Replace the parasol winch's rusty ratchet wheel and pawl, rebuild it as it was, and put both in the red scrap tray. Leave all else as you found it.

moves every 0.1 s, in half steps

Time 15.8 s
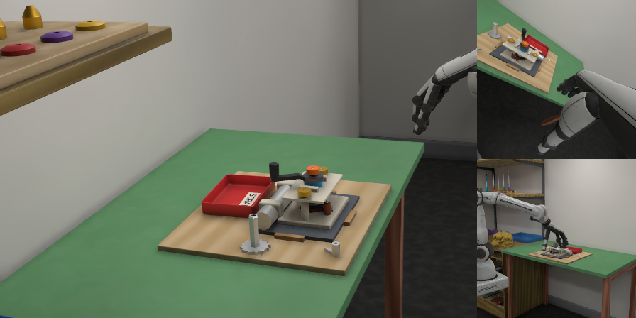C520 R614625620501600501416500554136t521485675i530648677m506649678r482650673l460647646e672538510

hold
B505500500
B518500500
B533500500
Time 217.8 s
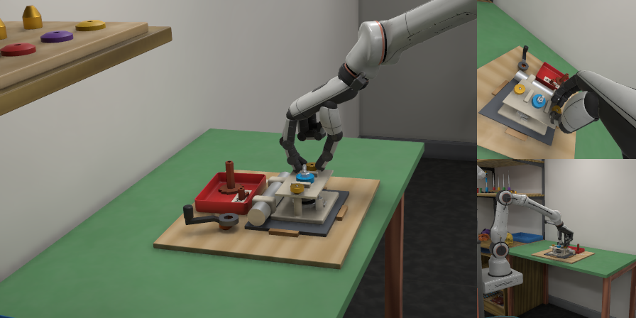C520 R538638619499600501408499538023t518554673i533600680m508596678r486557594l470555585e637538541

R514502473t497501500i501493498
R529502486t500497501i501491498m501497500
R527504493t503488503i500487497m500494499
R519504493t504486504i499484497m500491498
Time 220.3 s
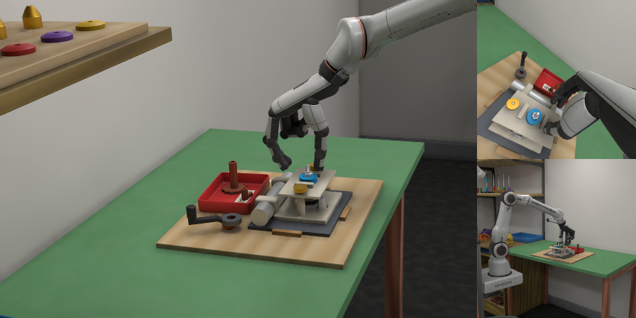C520 R529636621501600500406501535052t522520679i533593678m509593678r486557594l470555585e631540547

R510512538t501530495
R523512534t497532494
R532510526t494531494
R535508510t491525494
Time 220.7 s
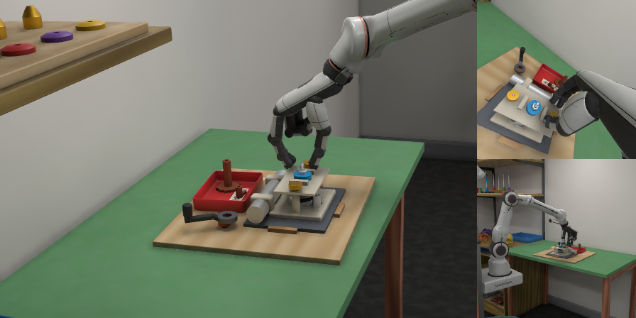C520 R533637626501600499407501536030t530542676i534593678m509594678r486557594l470555585e631540548

R530504490t489517496
R519502478t488509497
R505502470t491504499
R497502495t494499500i500494499
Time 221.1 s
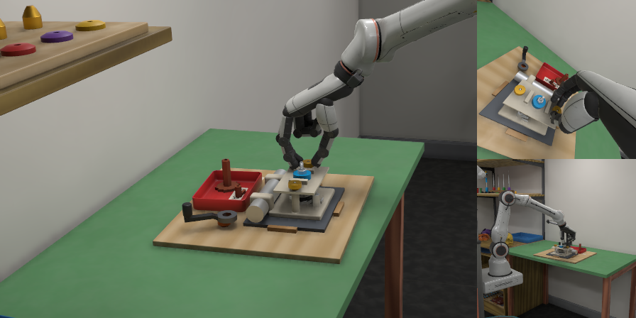C520 R536637623499600501407499536022t517554673i534599679m509596679r486557594l470555585e635539544

R498504535t498496502i499493499
R503504538t500494502i499493499
R508504507t500496501
R507502475t502496501i500501500
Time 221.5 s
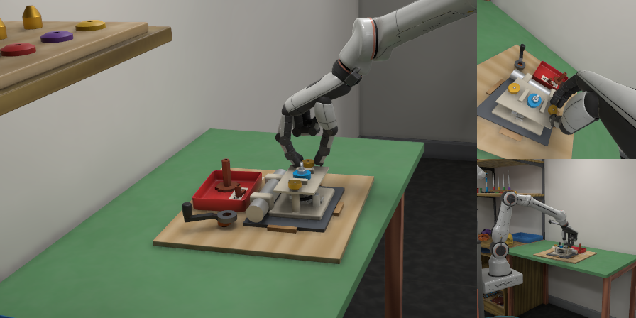C520 R537638627500600500407500535025t516546675i533591678m509594678r486557594l470555585e633540547

R506498464t504495501
R502500463t504495501i501502500
R499502460i502501500
R509504469
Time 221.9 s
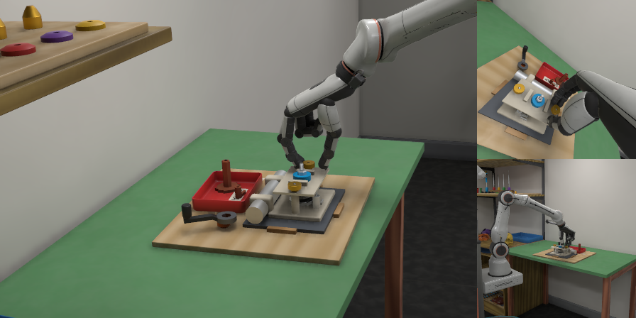C520 R537637623499600502407499536032t520541676i532593678m509596679r486557594l470555585e636539542

R529504486t501499500i503501500m501496498
R528504519
R513506550t500499500m500490497
R489504551i499494499m499490497
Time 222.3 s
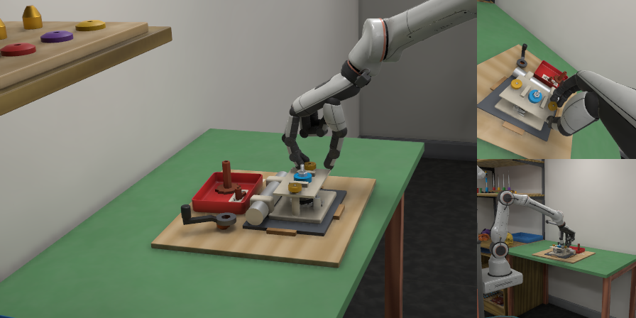C520 R540637623499600501407499536037t521540676i536599679m510596678r486557594l470555585e636539544

R473502528i498493499m500499500
R477498500i499498500m500502501
R497498482m500503501
R508498471i499501500
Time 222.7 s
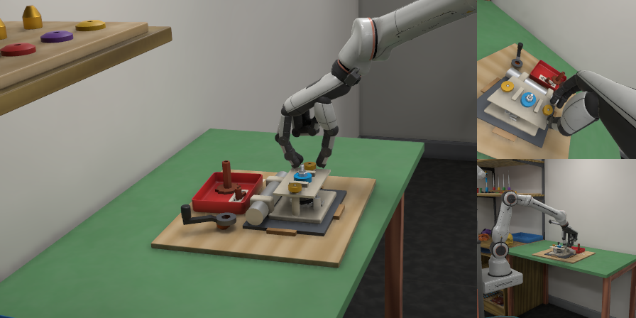C520 R536638627500600500406500535032t521539676i534593678m509593678r486557594l470555585e633540547

R508498465
R502500465
R499498468
R511498483
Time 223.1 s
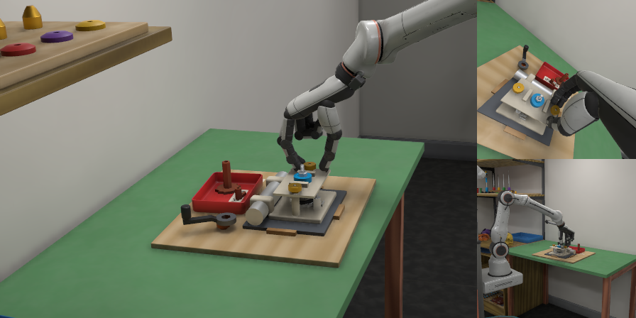C520 R537638621500600501407499536033t521539677i532594678m509594678r486557594l470555585e636539542

R529500492
R527506521i502498500
R512506551m500492498
R491504554i500492499m500492498
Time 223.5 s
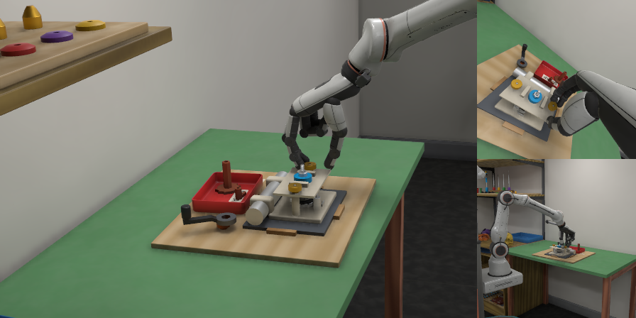C520 R540637625499600501406499535036t521539676i535599679m509594678r486557594l470555585e636539544

R473504528i499492499m500498500
R477500500i499498500m500501500
R497498482i499501500
R508496471i499502500
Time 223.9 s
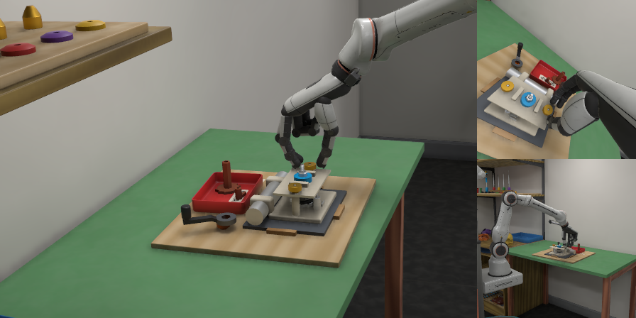C520 R536638628500600500406500535032t521539677i534592678m509593678r486557594l470555585e633540547

R508498465
R502500465i500501500
R498498470
R511498483
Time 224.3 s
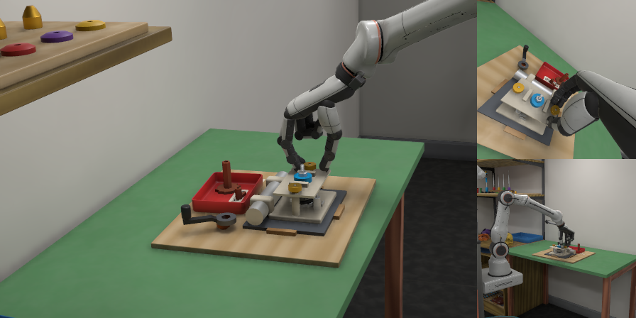C520 R537638621500600501407499536033t521539677i532594678m509594678r486557594l470555585e636539542

R529500492
R527504521i502499500
R512506551i501494499m500492498
R491506554i499492499m500492498
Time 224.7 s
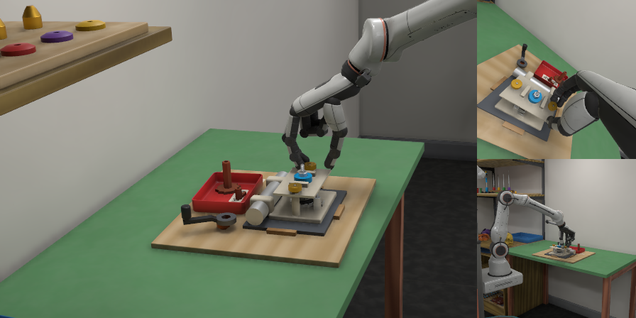C520 R540637625499600501406499535036t521539676i535599679m509594678r486557594l470555585e636539544

R473504529i498492499m500498500
R477498500i499498499m500501500
R497498480i500501500
R508498471i500502500
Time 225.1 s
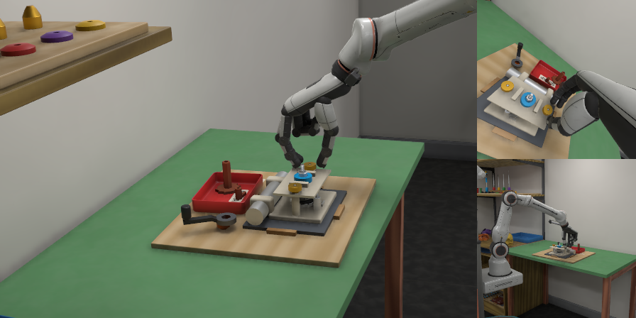C520 R537638627500600500406500535032t521539677i534592677m509593677r486557594l470555585e633540547

R508498465
R502498465
R496498470
R496498478
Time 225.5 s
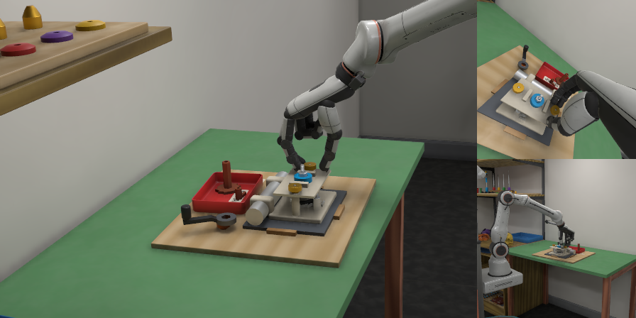C520 R537637621500600501407499536033t521539677i533593678m509594678r486557594l470555585e636539542

hold
Ri502501501
R503508497
Ri501502501m500499500
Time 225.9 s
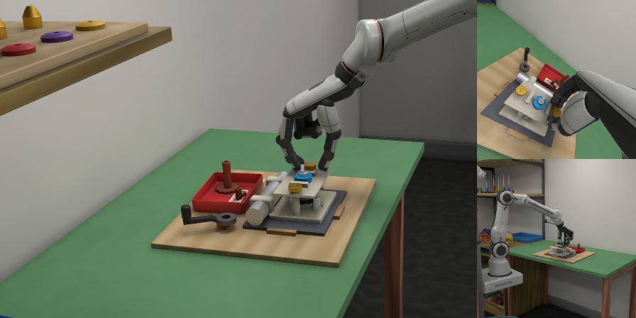C520 R536637619499600501407499536033t521539676i534592678m509594678r486557594l470555585e637538541

R513508500m499499501
R530508505i500503501
R533510524
R520510554i499497500m500493498
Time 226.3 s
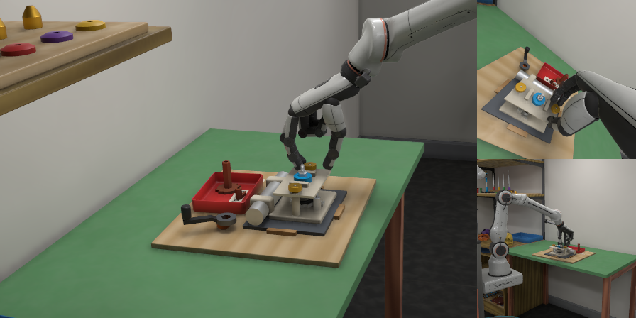C520 R540637621499600501406498535039t521539676i535599679m508600680r486557594l470555585e638538541

R496508557i499495499m500492497
R475504534i499493499m500498499
R474500505m500501500
R492498483
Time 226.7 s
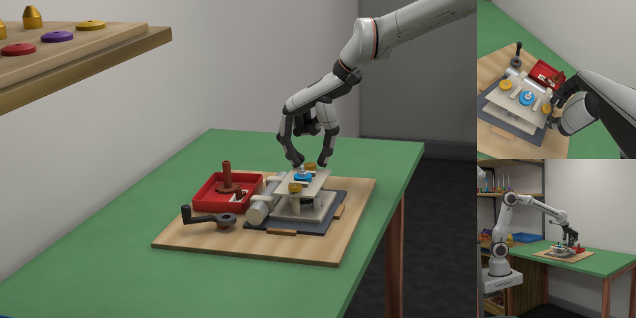C520 R537638629500600500406500535033t521539676i534594678m508592677r486557594l470555585e632540548

R508498473i500500499
R508498465
R502498463i500501500
R499498468
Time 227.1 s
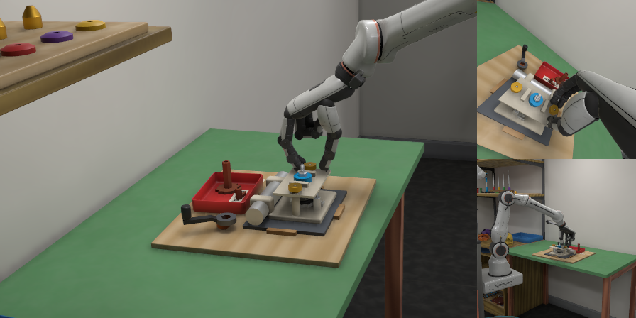C520 R537638622500600500406500535033t521539677i534593678m508593678r486557594l470555585e636539543

R508500481
R526502491
R530504498
R516506503i500495499
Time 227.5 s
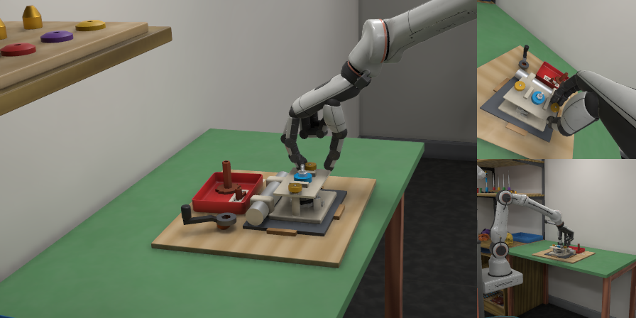C520 R540637621499600501407498536039t521539677i534598679m509601680r486557594l470555585e638538541

R506506502m501491498
R504508499i499493499m501489497
Ri499493499m500489497
R507508498i499493499m500488497
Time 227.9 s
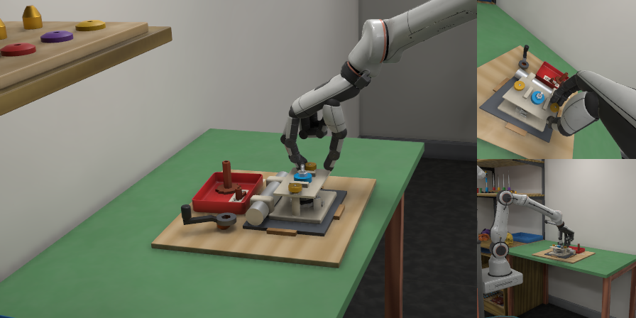C520 R539637621499600501407499535037t521539676i534596679m510599679r486557594l470555585e637538541

Ri499493498
Ri499493498m499488496
Ri499493498m499487496
Rt500504500i499497499m499495498
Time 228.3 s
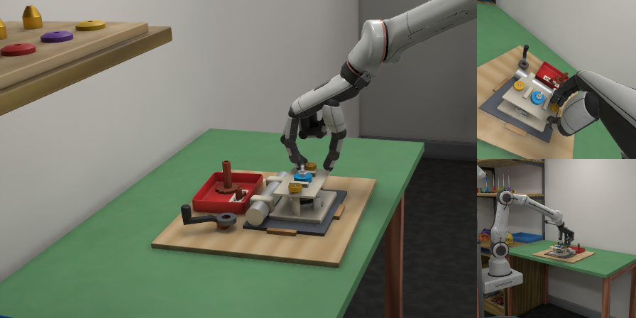C520 R539637621499600501407499535036t521539677i534595678m509597679r486557594l470555585e637538542

Ri499499500m500497499
Rt500504500i499499500m500498499
Rt500504500i499499500m500498499
Rm500498499
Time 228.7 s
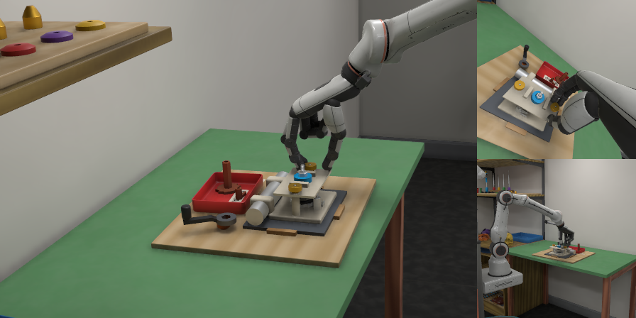C520 R540637621499600501407499535034t521544677i534598679m509600679r486557594l470555585e637538541

Rt500503500m500498499
Rt500503500m500498499
Rt500503500m500499499
Rt500503500
Rt500503500m500499500
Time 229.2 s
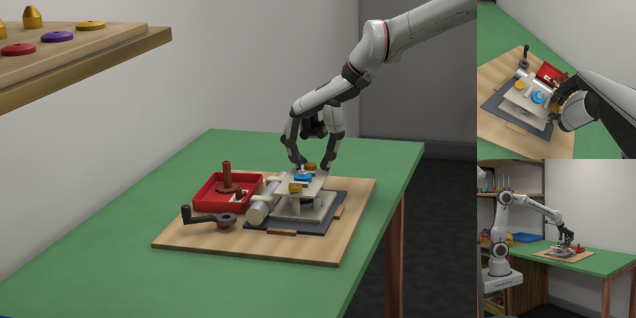C520 R540637621499600501407499535030t522549677i534599679m509601678r486557594l470555585e637538541

Rt500503500m501500500
Rt500503500
Rt500503500m500499500
Rm500499500
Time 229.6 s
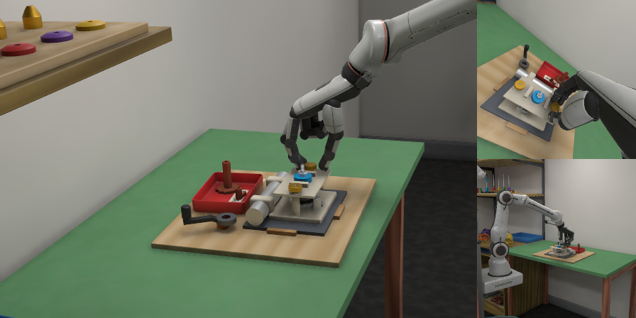C520 R540638621499600501407499536027t522552677i534599679m509602678r486557594l470555585e637538541

Rt499503500i500497499
hold
Rt500503500i500498500
Rt500503500i499499500
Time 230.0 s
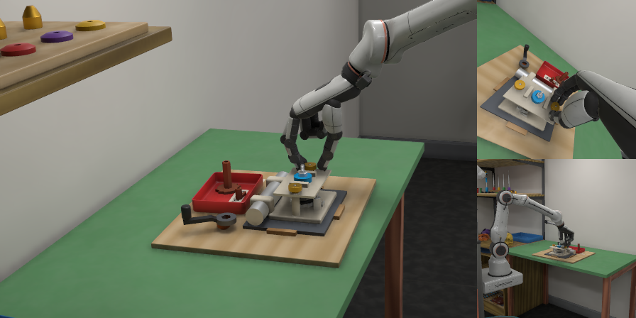C520 R540638621499600501407499536024t521556677i534599678m509602678r486557594l470555585e637538541

Rt500503500
Rt500503500
Rt500500499i500497499m500498499
Rt501508496i499492498m500493498r500500498l500501498
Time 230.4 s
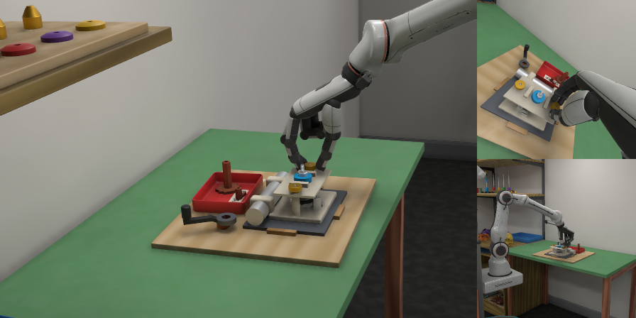C520 R540638621499600501407499535021t521559677i534600678m509602678r486557594l470555585e637538541

Rt502518492i499487497m499488496r500500496l501501496
Rt503524490i498484497m499486496r500500496
R504504499499508498500r500500496l501501496
R504504499499526498500t502522491r500500496l501501497
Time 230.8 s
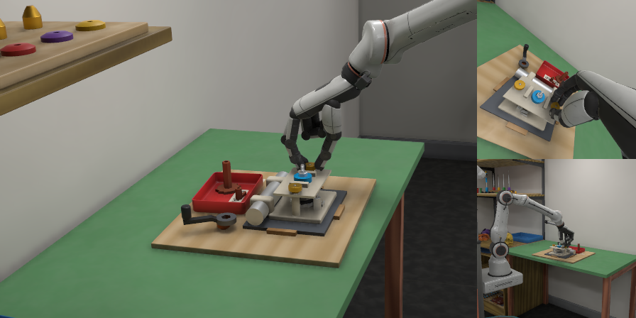C520 R540638621499600500407499538016t523561675i534598678m508600677r486557589l470556580e638538541

R504504499499538498500r500500496l501501497
R506504500501540498500t501521491r500501496l500501497
R506504502501540498500i497485496r499501496l500500497
R506504502501534498500t499520491r499501496l500501497
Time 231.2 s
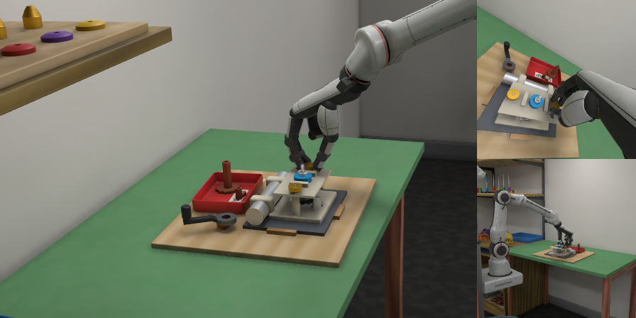C520 R539638620499600500422499563016t524562675i535598678m508599677r486558584l470558576e640538538

R508504502501518498500
Rr500501497l500501498
hold
Rt497520492i497484496r500502498l500501498
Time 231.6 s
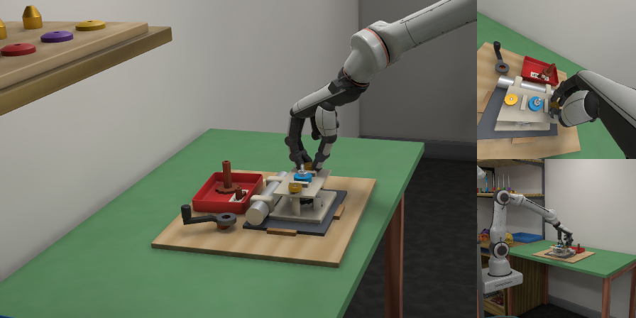C520 R539638620499600500427499568015t524562675i535599678m508599677r486559580l469559573e640538537

Rt498513495i498489498m500492498r500501500l500500499
Rt500503499i500497500m500498500r500500501l500500501
R509504505t500499500i500501500m500501500r500499501
Rt499499500i500501500m500501500
Rt499498500i499501500m500502500
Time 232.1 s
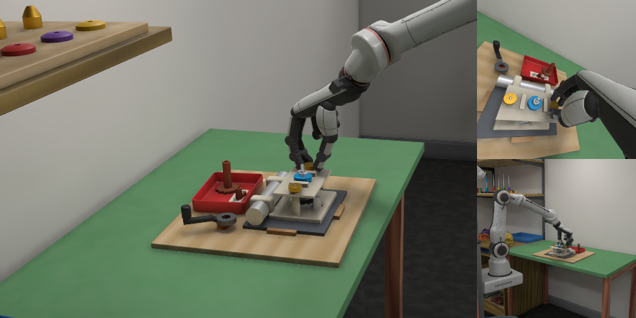C520 R540638621499600500427499568019t525560675i536602679m508600677r486559581l469559573e640538537

Rt500497500i499501500m500503500
Ri499500499m500502500
Rm500499500
Ri499499499m500497500
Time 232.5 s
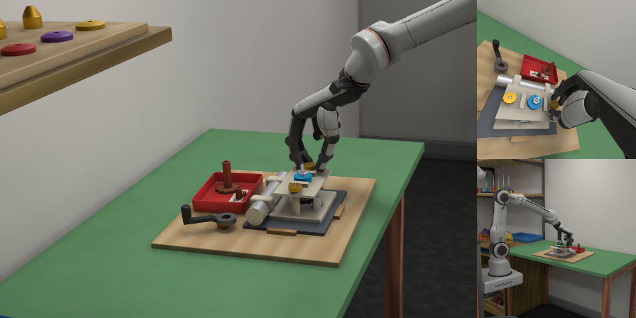C520 R540638621500600500427500569024t525558675i535604678m508602678r486559581l469559573e640538537

Rm500496500
R502500501500496500500i499498500m500496500
R502498501500482500500m500496500
R502498501500470500500
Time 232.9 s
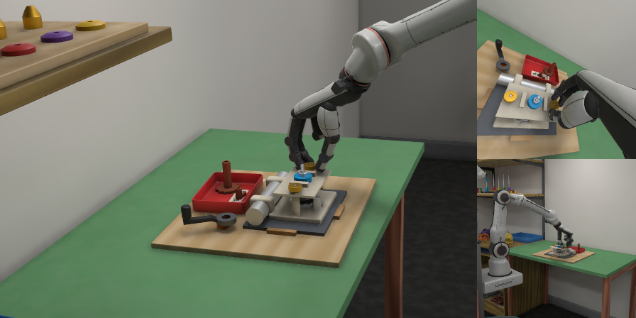C520 R540638621500600500425500566022t525558675i534604678m508598678r486559581l469559573e640538538

R502498499500464500500m500497499
R502496507500464500500i500497500m500497499
R501496534499466502500
R496496551498470501500m500496499
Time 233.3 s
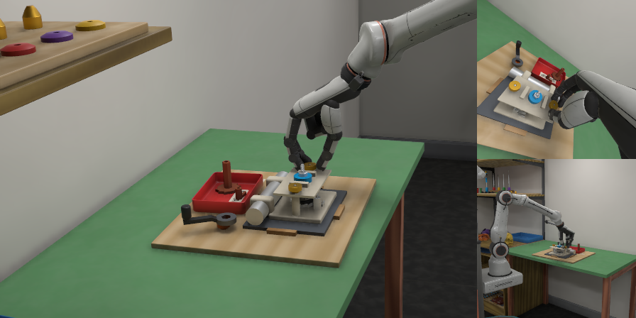C520 R540638624500600501409500542020t525557675i535603678m508595677r486559581l469559573e637538542

R479498537498484501500m500499500
R470500510m500499500
R485498487t498492501i500499500r500499503l501498503
R503498474t501493500i500497500
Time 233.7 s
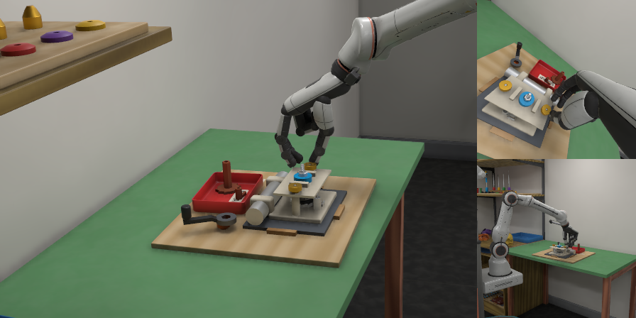C520 R536638628500600500406500535022t520554675i534601678m508594677r486558582l469559574e632540548

R509498463t503493500i500496500l501498503
R504498459t505497500i500496500r500500502
R499498462t504500500i500496500l500500501
R502498473t503501500i500497500
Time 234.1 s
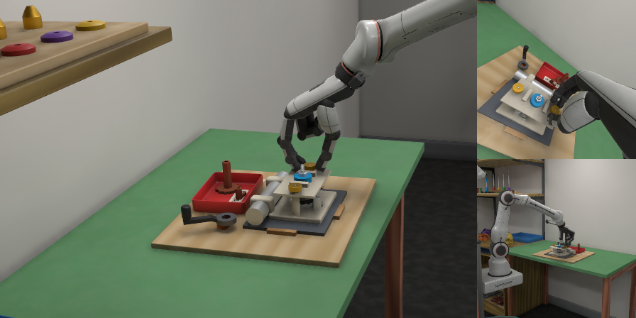C520 R537638621500600500406500535027t523547676i534597678m508593677r486558585l469557577e636539543

R520500489t500502500
R533502510t499503500i500495499m501498500
R524504540i499492499
R504506557i499490499m501492499
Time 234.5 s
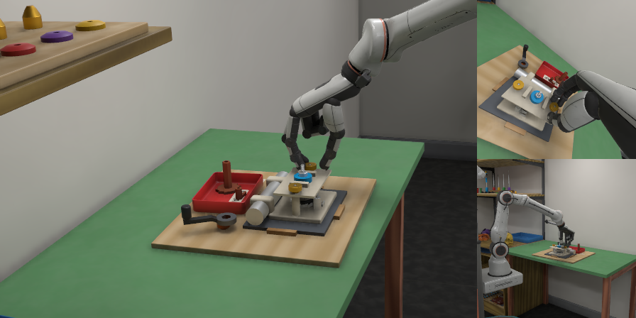C520 R540637623499600500407499535026t524549676i535599679m509595678r486558585l469557577e636539543

R482502541i498492499m500496499
R474500511t500499500i499496499m499500500r500500501
R485498487t499492500i500501499m500502500r500500503l501500502
R503498476502500501500t499492500i500503500l501499503
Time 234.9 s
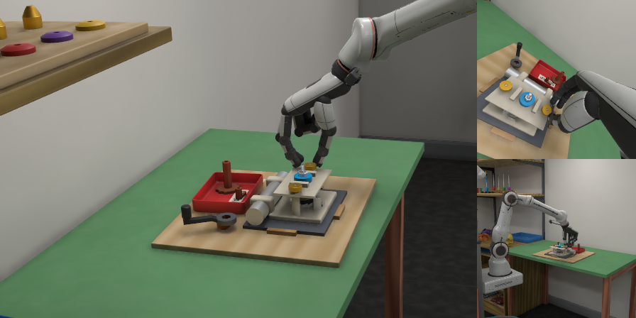C520 R536638628500600499406500535025t521546676i534591678m508593677r486558587l469557578e632540548

R508498465t501493500r500500503l500500502
R504496464t501496500r500499502l500500502
R499498466t500499500r499500503l500500502
R505500476r499500503l500500502
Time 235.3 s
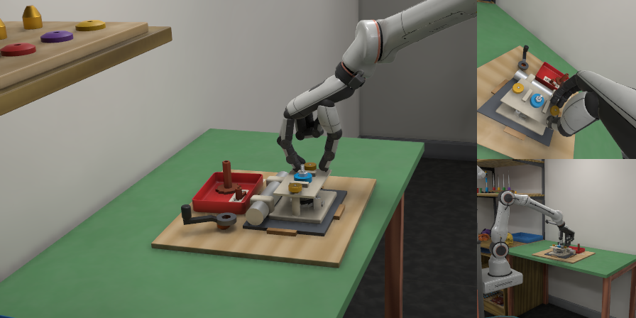C520 R537638621500600501407499535033t522539676i533594678m509594678r486557590l469556581e636539543

R520500487l501500502
R532502505i501498500
R520504537i501494499m500495499l501499501
R500504556i500495499m500491498
